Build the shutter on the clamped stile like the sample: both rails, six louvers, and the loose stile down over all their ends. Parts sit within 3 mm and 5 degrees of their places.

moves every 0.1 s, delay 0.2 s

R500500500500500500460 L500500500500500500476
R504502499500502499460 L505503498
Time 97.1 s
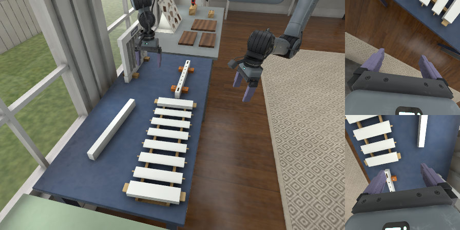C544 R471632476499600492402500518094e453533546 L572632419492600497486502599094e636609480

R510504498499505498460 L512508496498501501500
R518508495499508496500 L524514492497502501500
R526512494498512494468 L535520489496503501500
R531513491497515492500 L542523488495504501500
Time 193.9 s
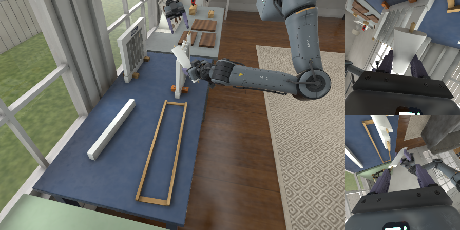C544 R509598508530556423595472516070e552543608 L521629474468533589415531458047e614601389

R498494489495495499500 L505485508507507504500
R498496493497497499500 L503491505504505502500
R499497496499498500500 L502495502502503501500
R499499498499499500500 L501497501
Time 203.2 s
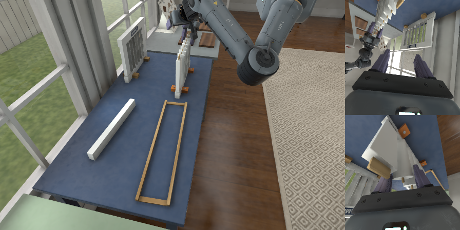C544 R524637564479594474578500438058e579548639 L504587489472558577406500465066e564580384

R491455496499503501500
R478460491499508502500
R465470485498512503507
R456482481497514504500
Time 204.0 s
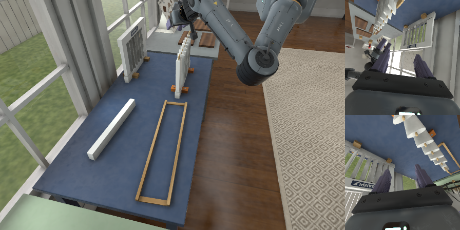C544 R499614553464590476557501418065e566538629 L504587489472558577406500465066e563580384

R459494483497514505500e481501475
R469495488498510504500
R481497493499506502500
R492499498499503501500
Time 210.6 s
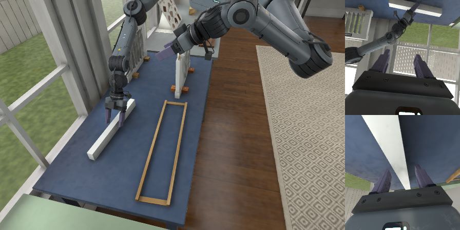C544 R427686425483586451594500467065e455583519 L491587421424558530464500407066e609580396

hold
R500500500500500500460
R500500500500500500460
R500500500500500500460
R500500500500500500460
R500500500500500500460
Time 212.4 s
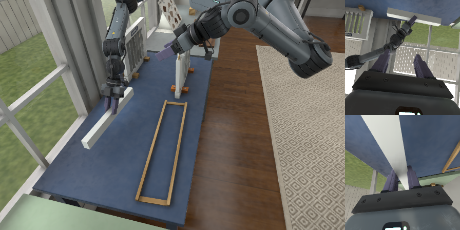C544 R427661426483586451594500467027e441566527 L491587421424558530464500407066e609580396

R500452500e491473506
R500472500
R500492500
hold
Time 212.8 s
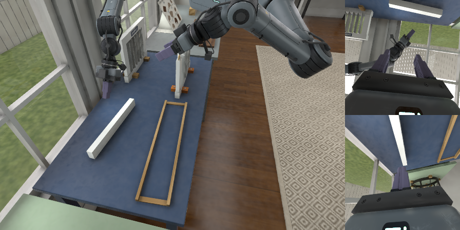C544 R426638425483585451594500467000e437555530 L491587421424558530464500407066e609580396

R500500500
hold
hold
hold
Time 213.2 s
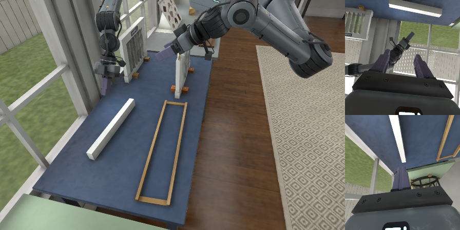C544 R427639425483586451594500467000e437555530 L491587421424558530464500407066e609580396

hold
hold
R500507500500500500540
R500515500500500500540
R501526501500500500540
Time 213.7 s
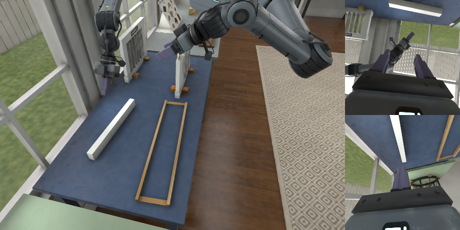C544 R427639425483586451594500467000e437555530 L491587421424558530464500407066e609580396

R500535500500500500540
R500540500500500500540
R500541500500500500535e511521492
R500542501e512521491
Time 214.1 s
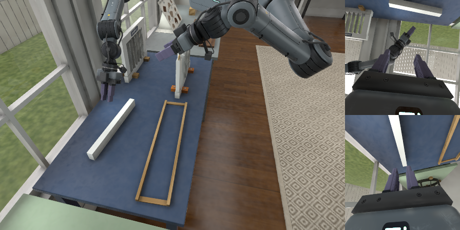C544 R427654425483586451594500467044e440564528 L491587421424558530464500407066e609580396

R500543501e514523490
R500543501
R500540500
R500533500
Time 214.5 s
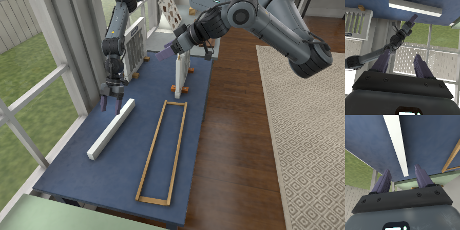C544 R427670426483586452594500467065e446574523 L491587421424558530464500407066e609580396

R500526500
R499519500
R500514500
R500508500
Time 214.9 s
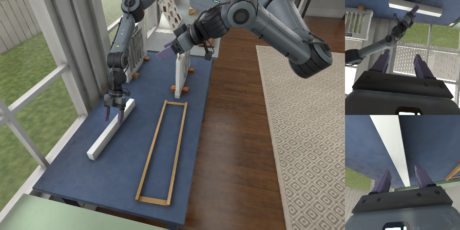C544 R426684426483586452594500467065e454582519 L491587421424558530464500407066e609580396

hold
hold
hold
R500500500500500500460
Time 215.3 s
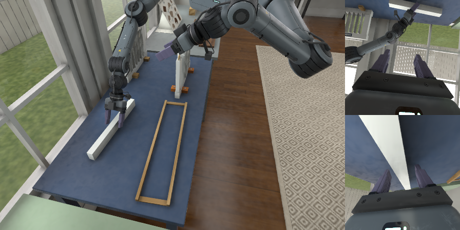C544 R426687426483586451594500467065e456583518 L491587421424558530464500407066e609580396

R500500500500500500460
R500500500500500500460
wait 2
R500500500500500500460
R500500500500500500460
R500500500500500500470
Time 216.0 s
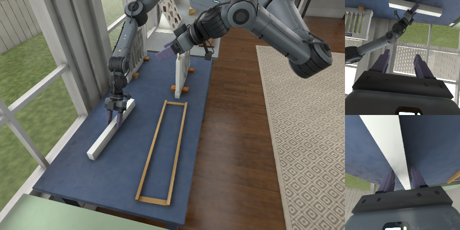C544 R426687426483586451594500467030e456583518 L491587421424558530464500407066e609580396

hold
hold
R500494500
R500485500
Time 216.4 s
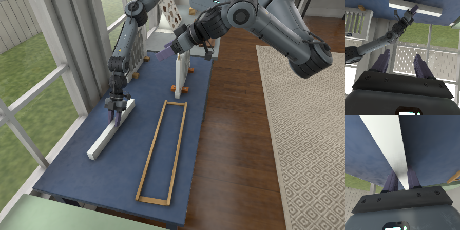C544 R426687425483586451594500467028e456583518 L491587421424558530464500407066e609580396

R499471500e480479510
R499457500e474471513
R499449500e474469514
R500447499e478469513
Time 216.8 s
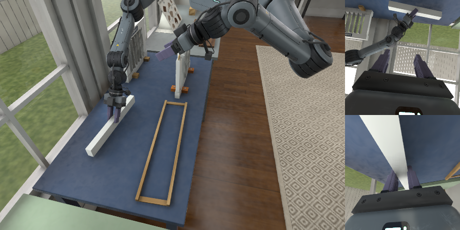C544 R427675426483586452594500467028e448575523 L491587421424558530464500407066e609580396

R500447499e482469511
R500447499e485470510
R500446499e488472508
R499446499e490472507
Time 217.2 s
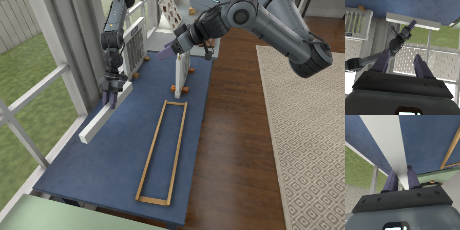C544 R427652426483586452594500467028e439562528 L491587421424558530464500407066e609580396

R499446499e492472505
R500446500e493471506
R500447500e495472505
R500448499e497472503
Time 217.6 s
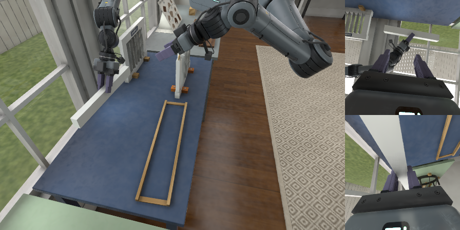C544 R427629426483586452594500467028e436550531 L491587421424558530464500407066e609580396

R500455499e499475502
R500466499
R500480500
hold
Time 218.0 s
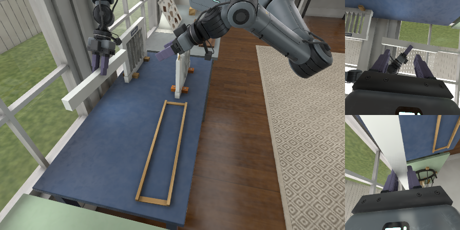C544 R427610426483586452594500467028e435539532 L491587421424558530464500407066e609580396

hold
hold
hold
hold
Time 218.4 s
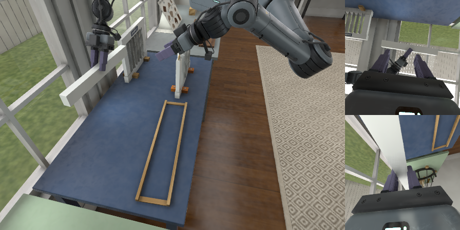C544 R427608426483586452594500467028e435538532 L491587421424558530464500407066e609580396

R500499500 B495499499
B487497498
B478495496
B469492494
B461490492
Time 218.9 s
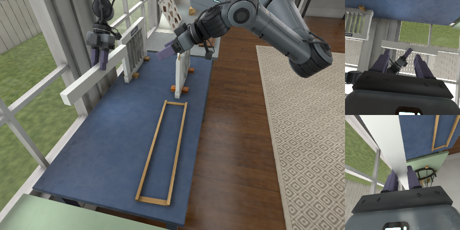C544 R428608429483586452594500467028e438538537 L493587423424558530463500407066e612580399

B454489491
B448488490
B443487489
B439486488
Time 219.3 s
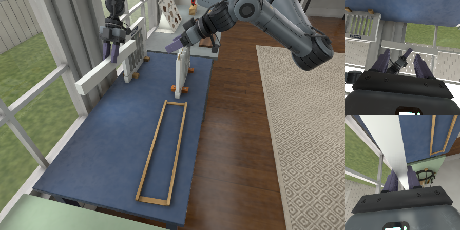C544 R438608446482586452593500464028e451538556 L502587440425558532461500408066e621580413

B435485488
B433484487
B433484487
B435485487
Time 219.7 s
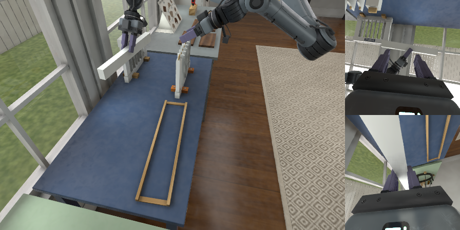C544 R453608472480586453592500461028e471538582 L517587463426558535458500409066e635580433

B437486488
B439486489
B444487489
B450488490
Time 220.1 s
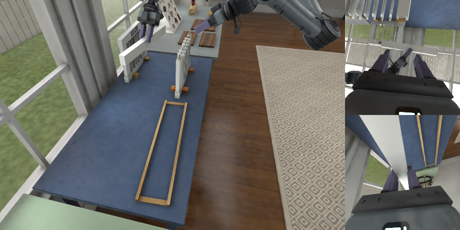C544 R473608502478586454590500457028e492538607 L536587490428558538454500411066e651580452

B456490491
B463491493
R499499499 B472493495
B481495496
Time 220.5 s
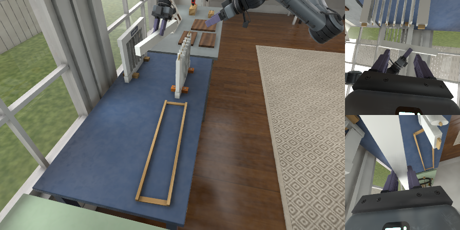C544 R486608520477586454589500454028e508538625 L549588507429558540451500413066e662580466

B490498498
hold
hold
hold
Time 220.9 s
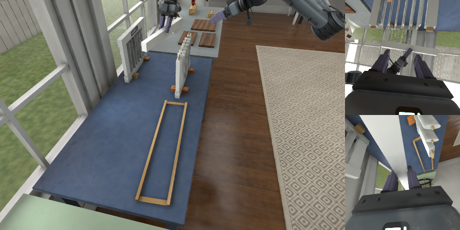C544 R489608525476586454589500454028e512538629 L552588511429558540451500413066e665580469

hold
hold
hold
hold
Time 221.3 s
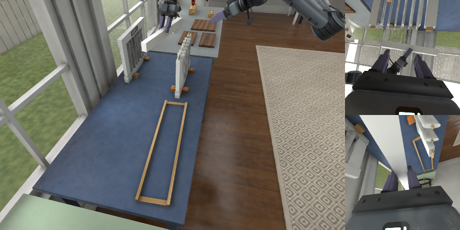C544 R489608525476586454589500454028e512538629 L552587510429558540451500413066e665580469

R508502506500497500500
R517505512500494500500
R528508520500490500500
R535510525500487500500
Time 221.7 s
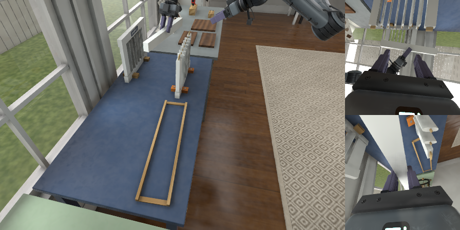C544 R492609527478586453591500458028e511539633 L552587511429558540451500413066e665580469

R534510524500488500500e495504527
R528508519500491500500e497502520
R518504512500494500500e498501512
R510503508500496499500e499500508
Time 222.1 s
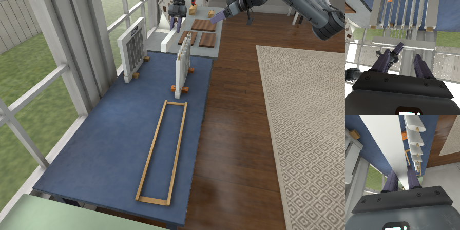C544 R506613537486586450596500474028e509541644 L552587511429558540451500413066e665580469

R504500504e499500504
R502500502500499500500
hold
hold
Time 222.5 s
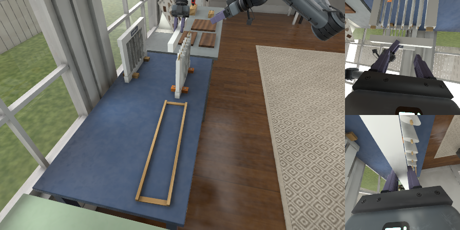C544 R509614539489586450597500477028e509542647 L552587511429558540451500413066e665580469

hold
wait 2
R508501498
R515502496
R520504495
